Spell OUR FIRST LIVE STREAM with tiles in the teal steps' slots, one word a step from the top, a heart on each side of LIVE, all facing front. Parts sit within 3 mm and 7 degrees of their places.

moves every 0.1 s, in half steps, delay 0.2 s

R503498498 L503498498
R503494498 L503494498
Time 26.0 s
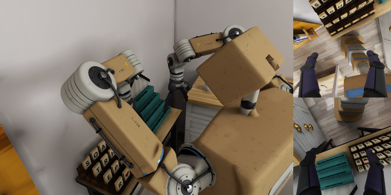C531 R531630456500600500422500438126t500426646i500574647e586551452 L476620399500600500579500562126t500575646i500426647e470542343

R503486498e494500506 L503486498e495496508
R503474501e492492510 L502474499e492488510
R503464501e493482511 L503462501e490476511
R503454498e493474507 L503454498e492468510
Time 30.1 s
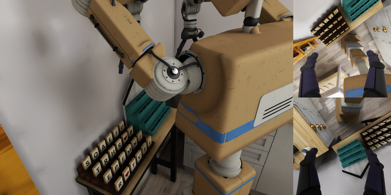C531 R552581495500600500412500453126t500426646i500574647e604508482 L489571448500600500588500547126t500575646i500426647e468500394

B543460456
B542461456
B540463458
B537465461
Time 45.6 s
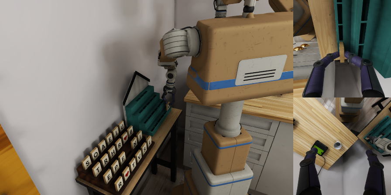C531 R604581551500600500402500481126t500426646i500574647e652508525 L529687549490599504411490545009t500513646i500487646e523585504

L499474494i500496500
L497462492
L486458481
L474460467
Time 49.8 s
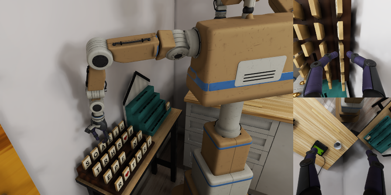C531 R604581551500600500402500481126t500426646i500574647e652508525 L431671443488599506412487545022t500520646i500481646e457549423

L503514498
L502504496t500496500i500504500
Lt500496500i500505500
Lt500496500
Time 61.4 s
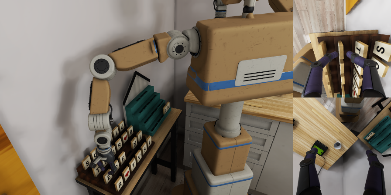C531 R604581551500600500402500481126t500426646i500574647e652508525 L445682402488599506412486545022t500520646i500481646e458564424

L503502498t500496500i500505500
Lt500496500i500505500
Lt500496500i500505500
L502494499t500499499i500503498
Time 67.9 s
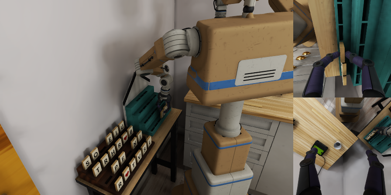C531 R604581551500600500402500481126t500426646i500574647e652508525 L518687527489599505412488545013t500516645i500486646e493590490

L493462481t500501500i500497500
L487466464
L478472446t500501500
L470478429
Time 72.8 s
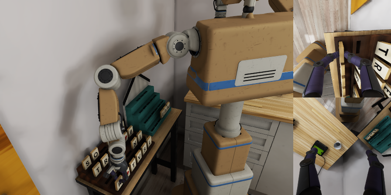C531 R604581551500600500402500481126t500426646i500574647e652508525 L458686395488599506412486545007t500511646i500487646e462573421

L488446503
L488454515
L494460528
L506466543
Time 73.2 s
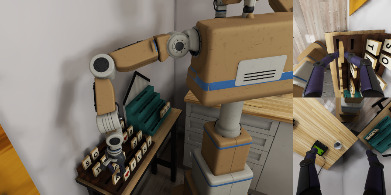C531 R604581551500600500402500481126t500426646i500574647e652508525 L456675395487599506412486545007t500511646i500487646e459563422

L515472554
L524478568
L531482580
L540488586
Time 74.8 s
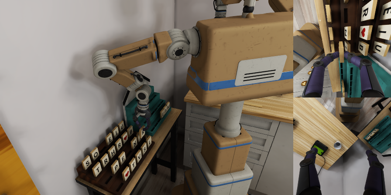C531 R604581551500600500402500481126t500426646i500574647e652508525 L486670466489599506412488545007t500511646i500487646e457563434

L557514599
L554516594
L554518589e550542594
L549518585500500500500e549524590
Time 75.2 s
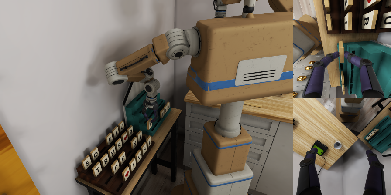C531 R604581551500600500402500481126t500426646i500574647e652508525 L497674487489599506412488545007t500511646i500487646e463581452

L547518582e550518580
L542518575
L539520565
L530520552
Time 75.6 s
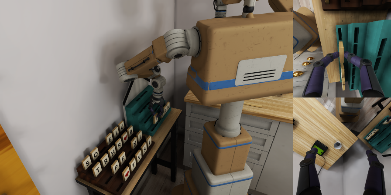C531 R604581551500600500402500481126t500426646i500574647e652508525 L506678505490599505412488545007t500511646i500487646e473588470

L522518538
L513510520
L507504507
hold
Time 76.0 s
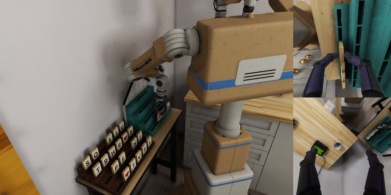C531 R604581551500600500402500481126t500426646i500574647e652508525 L511683515490599505412488545007t500511646i500487646e482591479

hold
L502496496
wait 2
L502498499499500498500
L500500500
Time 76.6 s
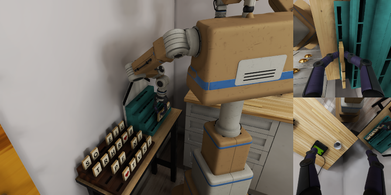C531 R604581551500600500402500481126t500426646i500574647e652508525 L512683516489599505412488545007t500511646i500487646e482592479

L500502500499500498500
L502506499
L503508498
L503508498
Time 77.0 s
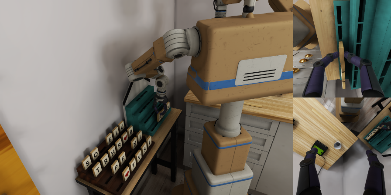C531 R604581551500600500402500481126t500426646i500574647e652508525 L511684516491599505412489545007t500511646i500487646e482592479

L501508497
L501510497
L501506497
hold
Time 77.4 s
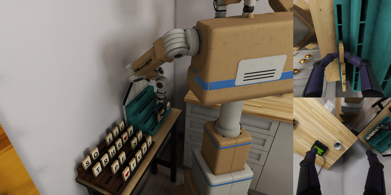C531 R604581551500600500402500481126t500426646i500574647e652508525 L512686516491599505412490546007t500511646i500487646e483592479

L502498499
hold
hold
L503496498t500495498i500509496
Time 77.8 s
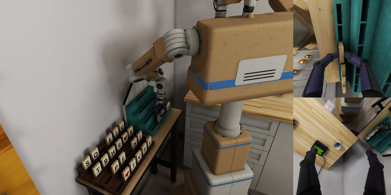C531 R604581551500600500402500481126t500426646i500574647e652508525 L511687516491599505412490546007t500511646i500487646e483593479

Lt500500501i500501500
Lt500502500i500498500
L503496498t500504500i500496500
L503492498t500507499i500494500
L502488499
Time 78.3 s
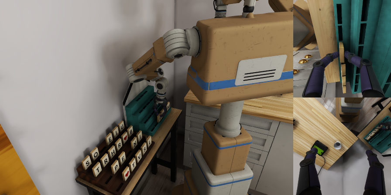C531 R604581551500600500402500481126t500426646i500574647e652508525 L511687516491599505412490545010t500512647i500486646e483593479

L502476499t500504500i500498500
L500466496
L495462484
L488466470e474478493
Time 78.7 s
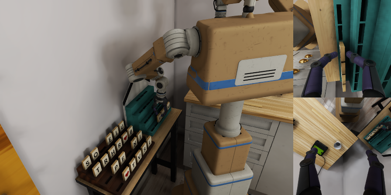C531 R604581551500600500402500481126t500426646i500574647e652508525 L511685516491599505412490545021t500519646i500481646e483592479

L481474451e466474484
L476480435498500501500
L470484422
L466488415
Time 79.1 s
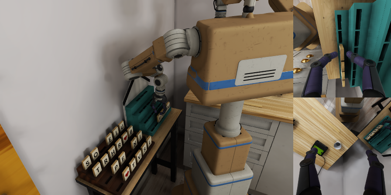C531 R604581551500600500402500481126t500426646i500574647e652508525 L509679510491599505412489545022t500519646i500481646e477588476

L462492406
L459496398501500502500
L457498395
L456500388
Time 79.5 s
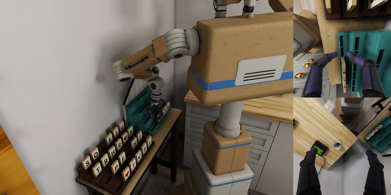C531 R604581551500600500402500481126t500426646i500574647e652508525 L502677493490599505412489546022t500519646i500481646e468584464

L457502390
L457504390
L455506391
L454506389503500501500
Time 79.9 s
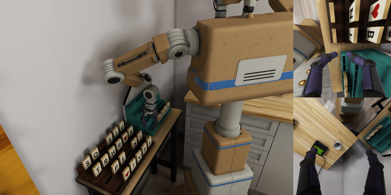C531 R604581551500600500402500481126t500426646i500574647e652508525 L493677471489599505412488545022t500519646i500481646e460576445

L455506394
L455508398
L458508403503502501500
L462508410
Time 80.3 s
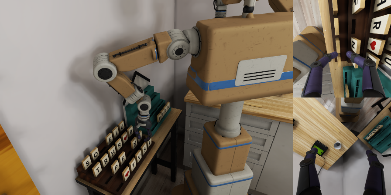C531 R604581551500600500402500481126t500426646i500574647e652508525 L484679449489599505412488545022t500519646i500481646e457564431

L468506419
L473508427501500502500
L481506443
L485504457
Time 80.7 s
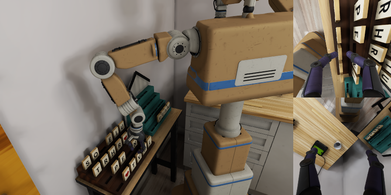C531 R604581551500600500402500481126t500426646i500574647e652508525 L476681431489599506412487546022t500519646i500481646e457561427

L492502476
L498502489
hold
hold
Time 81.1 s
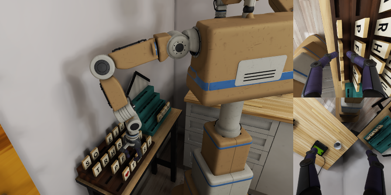C531 R604581551500600500402500481126t500426646i500574647e652508525 L472683422488599506412487546022t500519646i500481646e458562425

hold
L503506498
L502516499
L502526499
L502526499t500495500i500505500
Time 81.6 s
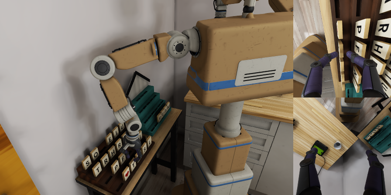C531 R604581551500600500402500481126t500426646i500574647e652508525 L472683422488599506412486546022t500519646i500481646e458563425

L503518498
L503508498t500495500i500505500
Lt500495500i500505500
L502498499t500495500i500505500
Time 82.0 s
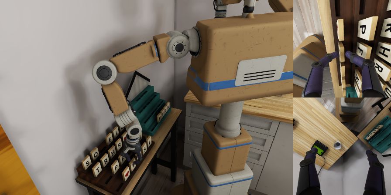C531 R604581551500600500402500481126t500426646i500574647e652508525 L472689422488599506412487546015t500516646i500484647e459568425

Lt500499500i500501500
L502496499t500496498i500507497
L502488499t500492496i500513494
L502474499t500490495i500516492
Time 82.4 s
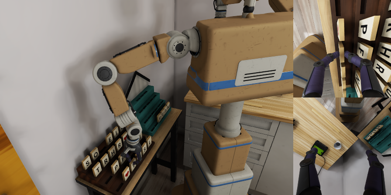C531 R604581551500600500402500481126t500426646i500574647e652508525 L472689422488599506412487546009t500513647i500487647e459568425

L502456499i500515493
L502444499t500490496i500516494
L492442503
L483446511
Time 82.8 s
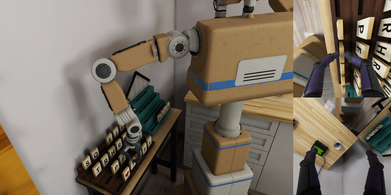C531 R604581551500600500402500481126t500426646i500574647e652508525 L472685422488599506412486546007t500512645i500488646e458564425

L483452522
L494460535
L506470548
L518478559
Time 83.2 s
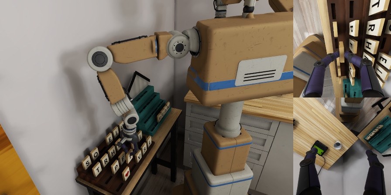C531 R604581551500600500402500481126t500426646i500574647e652508525 L469674424488599506412486546007t500512646i500488647e456552426

L530484571
L538490580
L547498586499500498500
L552502595
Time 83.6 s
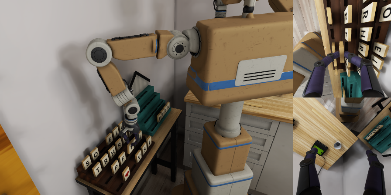C531 R604581551500600500402500481126t500426646i500574647e652508525 L472670436488599506412486546007t500512646i500488647e456548426

L556504600
L557508601
L557512601
L557516601e523596585
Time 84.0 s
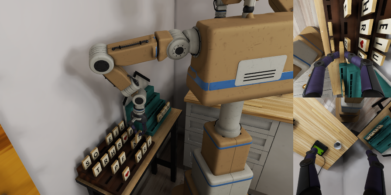C531 R604581551500600500402500481126t500426646i500574647e652508525 L481670456489599506412487546007t500512646i500488647e456558430

L556518600
L553520596
L552520590497500499500
L550522587
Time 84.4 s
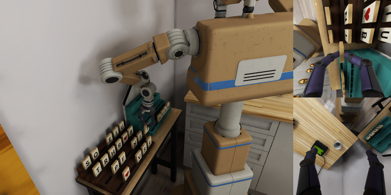C531 R604581551500600500402500481126t500426646i500574647e652508525 L492674477489599506412487546007t500512646i500488647e460576446

L545522576500500500500
L540522567
L531520554
L523516540
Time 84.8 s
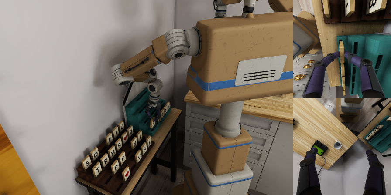C531 R604581551500600500402500481126t500426646i500574647e652508525 L501679495490599505412489546007t500512646i500488647e469588462

L513508520
L506502506
hold
hold
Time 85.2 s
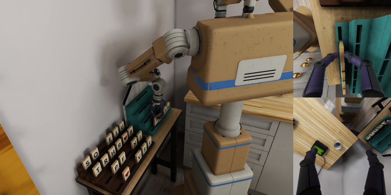C531 R604581551500600500402500481126t500426646i500574647e652508525 L506683504490599505412488546007t500512646i500488647e475592469

hold
L502498499
hold
hold
L503498498498500497500i500516492
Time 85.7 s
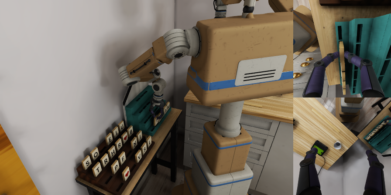C531 R604581551500600500402500481126t500426646i500574647e652508525 L506683504489599506412488546007t500512646i500488647e475592469

L502500499497500495500
L502502499
L502506499
L503508498
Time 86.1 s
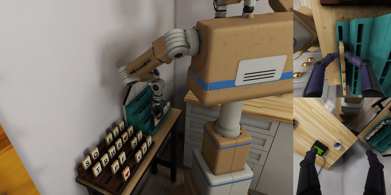C531 R604581551500600500402500481126t500426646i500574647e652508525 L506683504492600504412491546007t500512646i500488646e475592469

L502508499
L502508499
L501510497
L501506497
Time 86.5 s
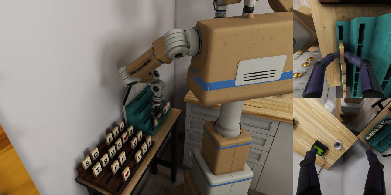C531 R604581551500600500402500481126t500426646i500574647e652508525 L506686505492600504412491546007t500512646i500488646e476592468

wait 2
Lt500495498i500508497
L503496498t500501500i500501500
Lt500502500i500498500
Lt500504500i500496500
L503494498t500506500i500494500
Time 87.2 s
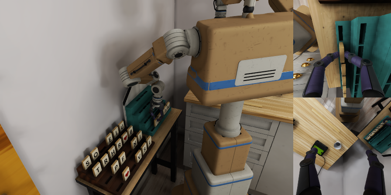C531 R604581551500600500402500481126t500426646i500574647e652508525 L506687505492600504412491546007t500512646i500488646e476593468

L503488498
L502476499
L500466496
L496464482
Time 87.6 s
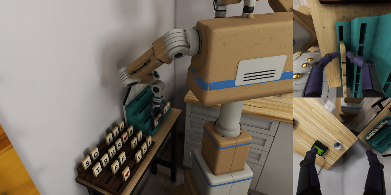C531 R604581551500600500402500481126t500426646i500574647e652508525 L506686504492600504412491546019t500519646i500482647e476593468

L488470463
L482480441
L475486426
L471494412501500502500
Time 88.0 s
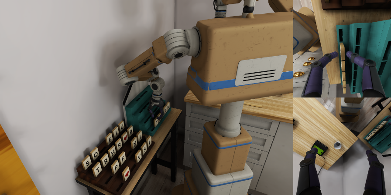C531 R604581551500600500402500481126t500426646i500574647e652508525 L505680501492600504412491546022t500520646i500481647e473590466

L468498404502500503500
L467500398
L465502399501500502500
L465506399501500502500
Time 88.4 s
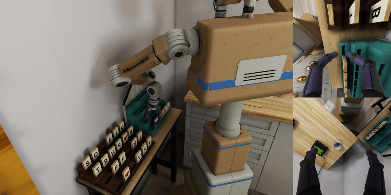C531 R604581551500600500402500481126t500426646i500574647e652508525 L499679484490599505412489546022t500520646i500481647e465585453

L467508403
L470508410501500502500
L473506420
L477506434503500501500
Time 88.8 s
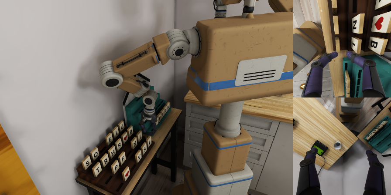C531 R604581551500600500402500481126t500426646i500574647e652508525 L492681464489599505412488546022t500520646i500481647e460575437

L482506450
L492504472503500501500
hold
hold
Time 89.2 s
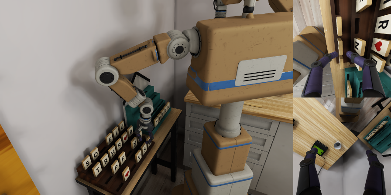C531 R604581551500600500402500481126t500426646i500574647e652508525 L487683450488599506412487546022t500520646i500481647e458569430

L502498499
hold
hold
L503506498
L502516499
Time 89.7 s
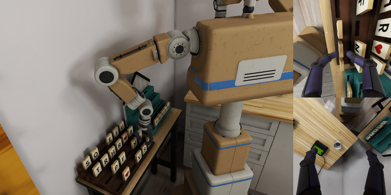C531 R604581551500600500402500481126t500426646i500574647e652508525 L486683449488599506412486545022t500520646i500481647e458569430

L502524499
L502526499t500495500i500505500
L503518498
L503510498t500495500i500505500
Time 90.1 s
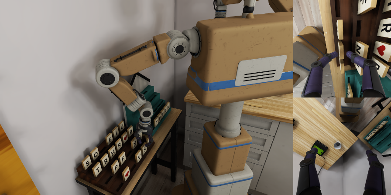C531 R604581551500600500402500481126t500426646i500574647e652508525 L486686449488599506412486545022t500520646i500481647e459572430

Lt500495500i500505500
Lt500495500i500505500
Lt500499500i500502500
L502496499t500496498i500508497
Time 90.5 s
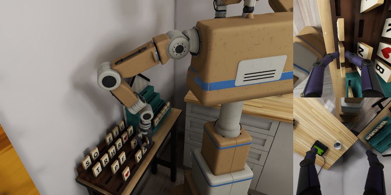C531 R604581551500600500402500481126t500426646i500574647e652508525 L486690449488599506412486545010t500514646i500486647e460574430

L502486499t500492496i500514493
L502474499t500489495i500517492
L502456499
L500444500
